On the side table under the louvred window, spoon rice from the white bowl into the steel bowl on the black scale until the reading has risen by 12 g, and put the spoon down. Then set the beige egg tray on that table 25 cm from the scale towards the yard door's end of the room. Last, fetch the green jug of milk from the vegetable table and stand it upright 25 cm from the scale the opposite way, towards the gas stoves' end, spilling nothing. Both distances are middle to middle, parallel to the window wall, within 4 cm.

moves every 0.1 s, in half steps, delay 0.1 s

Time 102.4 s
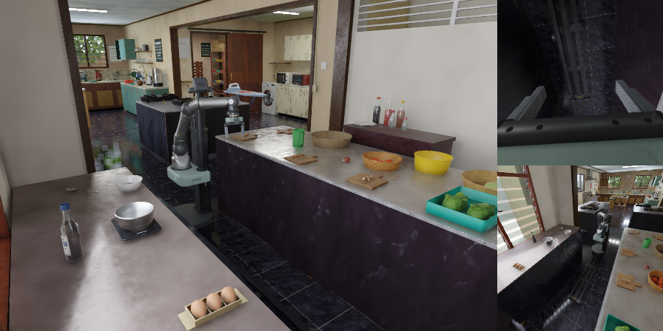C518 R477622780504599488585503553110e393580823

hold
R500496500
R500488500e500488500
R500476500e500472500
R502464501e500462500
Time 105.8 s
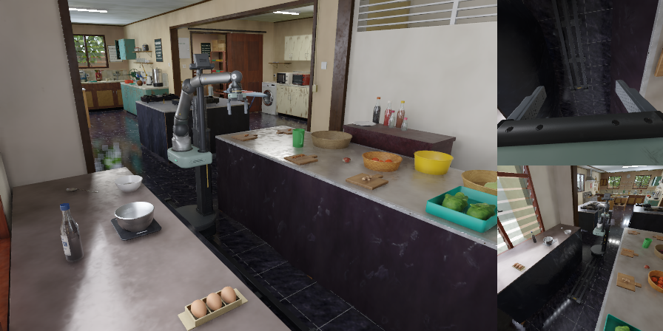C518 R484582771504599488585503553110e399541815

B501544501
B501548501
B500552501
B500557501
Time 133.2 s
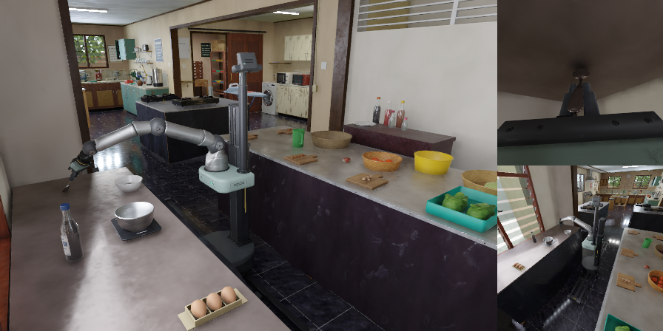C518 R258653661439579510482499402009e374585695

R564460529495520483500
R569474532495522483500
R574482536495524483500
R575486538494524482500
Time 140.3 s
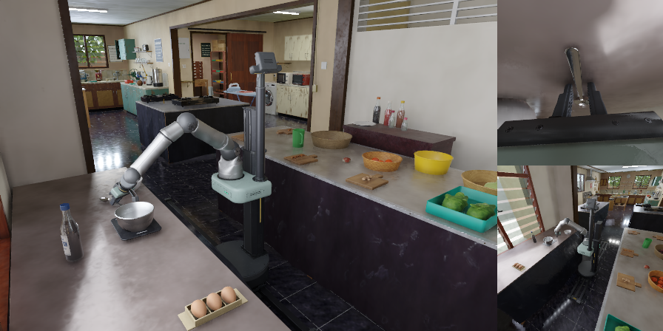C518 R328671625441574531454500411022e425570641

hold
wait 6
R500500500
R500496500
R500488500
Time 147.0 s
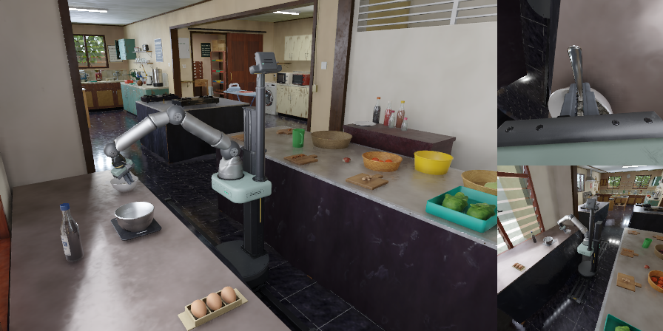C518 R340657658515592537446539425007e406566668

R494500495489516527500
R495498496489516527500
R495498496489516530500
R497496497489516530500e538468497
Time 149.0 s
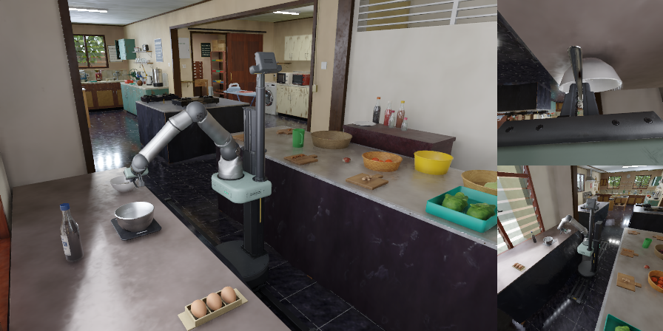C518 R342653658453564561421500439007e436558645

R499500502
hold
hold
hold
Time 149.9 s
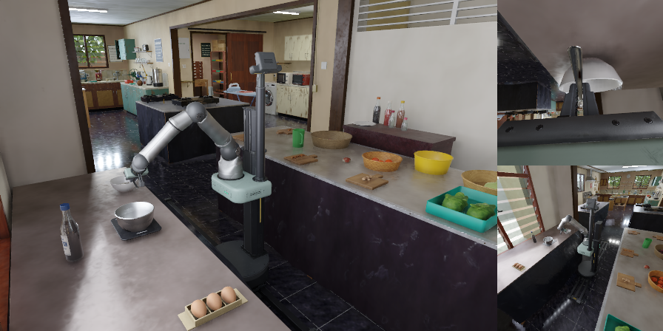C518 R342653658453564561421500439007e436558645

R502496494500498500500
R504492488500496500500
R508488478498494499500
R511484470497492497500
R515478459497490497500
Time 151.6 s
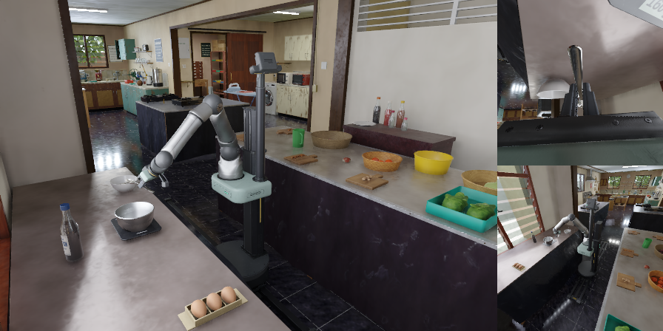C518 R370644613436569534454500411007e458549646

R555498429500480500500
R552498429498480499500
R552498429498480499500
R552498429501480498500
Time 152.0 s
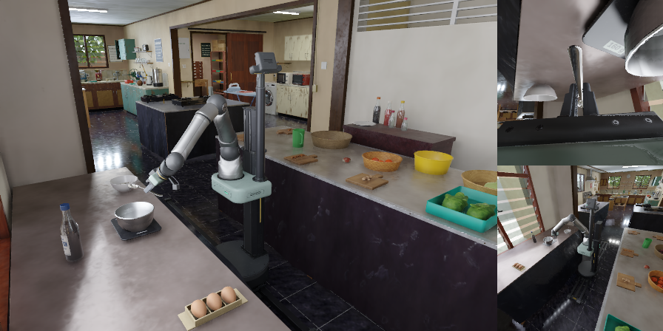C518 R382643597432570523468500405007e463549645

R551498431501480498500
R548498434498480499500
R546498434498482496500
R538496441498484490500e506506492
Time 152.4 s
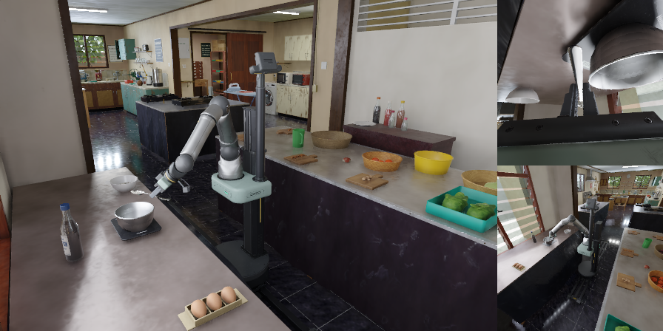C518 R394643581430571513483500402007e466551642

R530494450499486486500
R523492459499488479500
R515494466499490473500
R507492472500492469500
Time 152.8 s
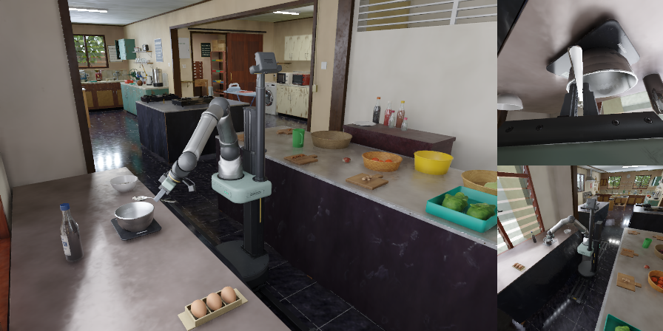C518 R401642570438578505493501400007e465552641

R502490476499492466500
R496490479496494466500
R495490481496498466500
R493490484494500467500
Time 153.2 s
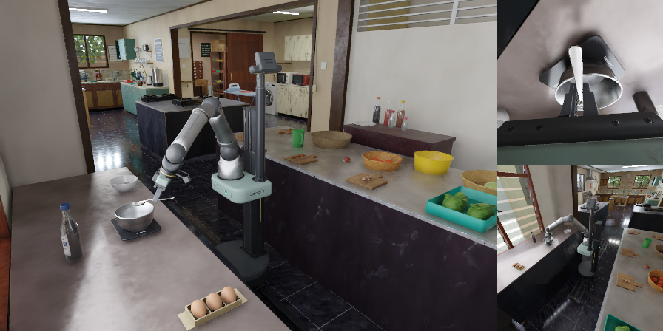C518 R401640564459591500499500400007e455552643

R489492488491502467500
R485490493491504467500
R484490495490508468500
R481492498487512469500
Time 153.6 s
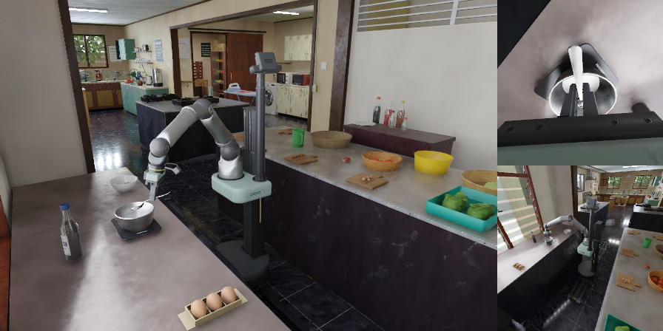C518 R399638561483598495497494400007e443555644

R483492499485512470500
R483492496486514473500
R484492497484518475500
R484492497483520476500
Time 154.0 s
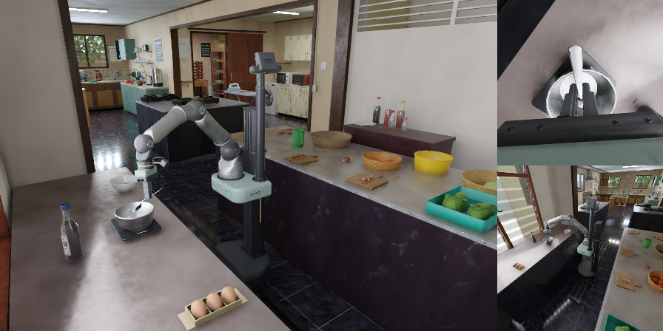C518 R395636561504599485485486402007e434557648

R486492499484522479500
R486494499484522479500
R486494499484524479500
R483494499484524479500
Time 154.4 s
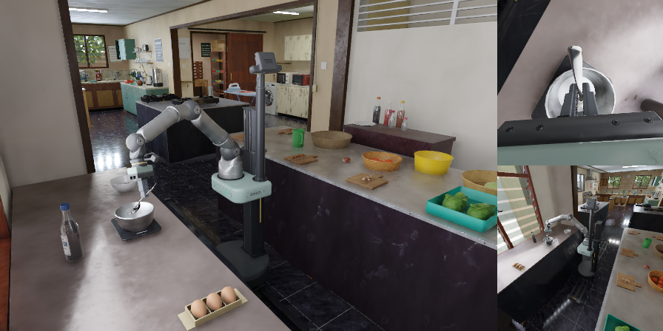C518 R392634560517594470467477408007e428557653

R486494499485524480500
R486494499488526480500
R487494497488528480500
R484496497488528483500
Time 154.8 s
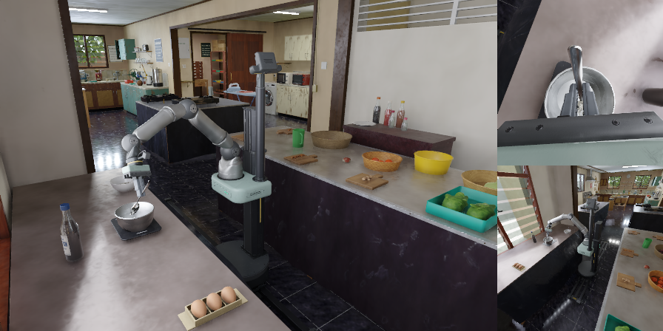C518 R389633560524586456446474420007e423556658

R486496499490528484500
R486496499490526484500
R486496501490526484500
R489498501493522487500
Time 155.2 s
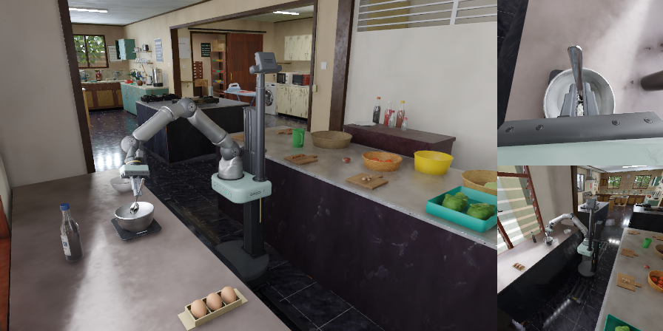C518 R385632560524579444427476436007e421555662

R492496501495516491500
R496498499495510493500
R496500499497508495500
R497500500
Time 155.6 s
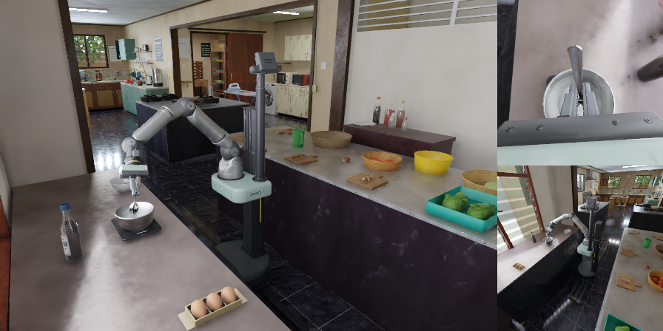C518 R383631560523574437418480447007e420554665

hold
hold
R503498500502496504500
R507494501504492508500
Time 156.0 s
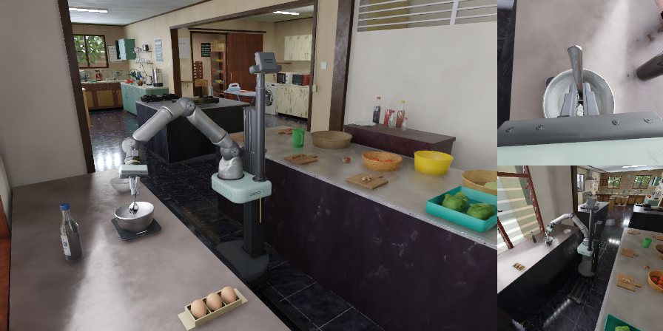C518 R383631560522574436417480448007e420554665

R514490499506486512500
R517486498509478518500
R524480499514472524500
R530478501516466528500e537488476
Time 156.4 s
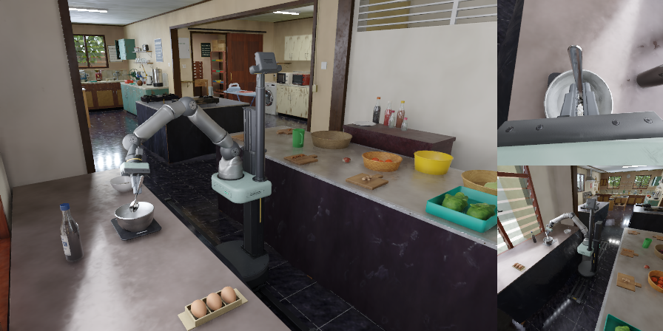C518 R386629559522580444427475436007e422553663

R529478505518464532500
R524482512519466531500
R514484524520470529500
R505488538523474526500
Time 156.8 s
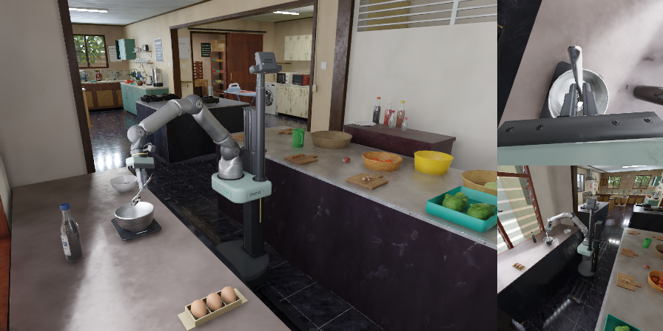C518 R392624561515591461453471417007e430551659

R494492555522482523500
R483496569524490522500
R473500578525496517500
R466504583523502513500
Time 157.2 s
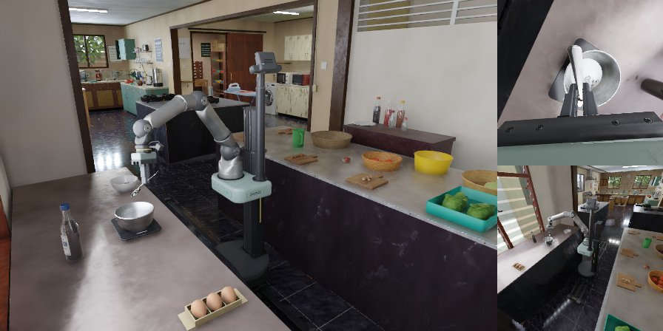C518 R390623574502598479468480407007e436546661

R459504585518506512500
R457506586515508510500
R449508585513514506500
R445508584510518503500
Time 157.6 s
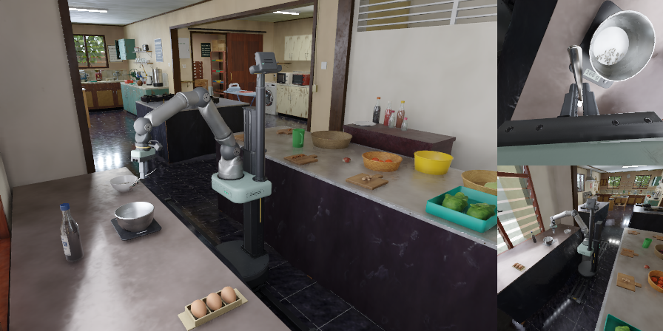C518 R381624593493599492464490407007e439542666

R442510584509518502500
R442508584507518503500
R441508586507520503500
R439508585506520502500
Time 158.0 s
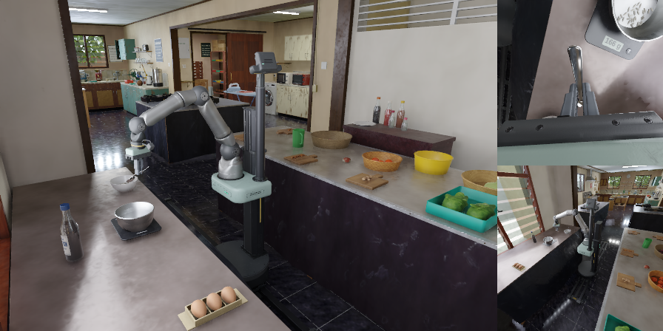C518 R368626612491600499451495413007e437541671

R439510585507518501500
R439512585509518502500e484506507
R442512582506518502500e482508506
R444512578507518501500
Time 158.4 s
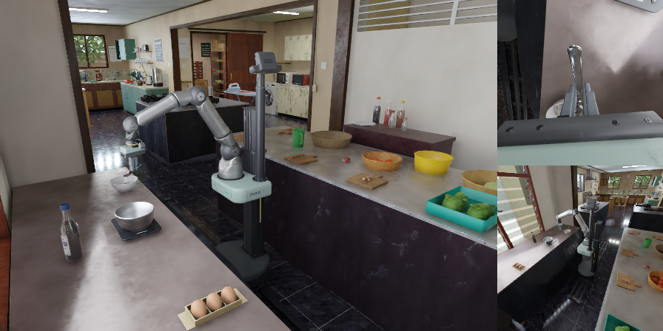C518 R355629631490599506439499421007e434541674

R447514578506516499500
R452518572506516499500
R456518567505514497500
R459520560505512497500
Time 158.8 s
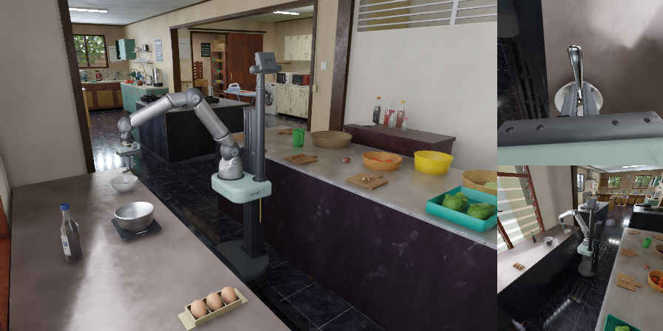C518 R344632648492599511430503429007e428544677

R466516552505510497500
R475512541504508498500
R483510527501506498500
R489506517
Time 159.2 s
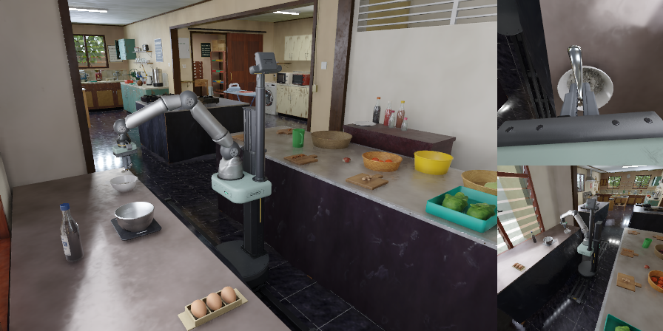C518 R338635659496599515425507434007e422547678

R495502509
hold
hold
hold
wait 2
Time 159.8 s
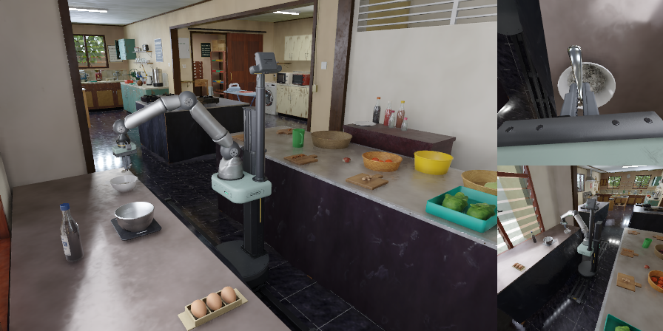C518 R337636661496599515425507435007e420548679

R500498497
hold
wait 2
R497502497497504500500
R495502493494508501500
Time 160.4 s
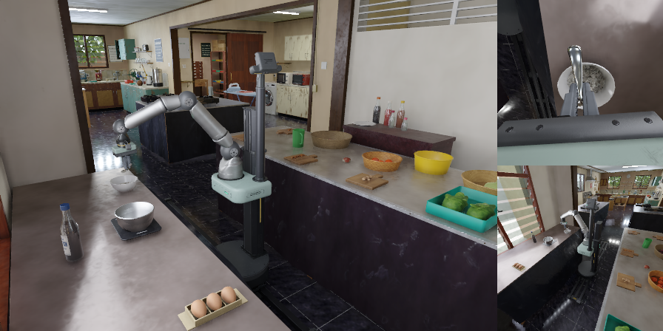C518 R337636660496599514424507435007e420548678

R492504488487514503500
R490506484482520506500
R488506483478524505500
R488506480477526507500
